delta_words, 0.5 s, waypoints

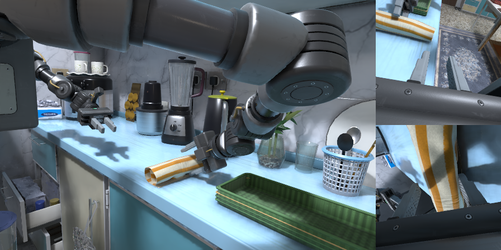R 17 251 712, -60 54 60, 38 84 -38, 66. L -262 173 779, 67 31 -67, -70 -1 -71, 31. Camera 297, 1 19 98, 100 -5 0

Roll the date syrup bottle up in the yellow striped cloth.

R right 17 up 17 near 19 tipnear 13 tipright 13 open 19 L right 0 tipaway 0
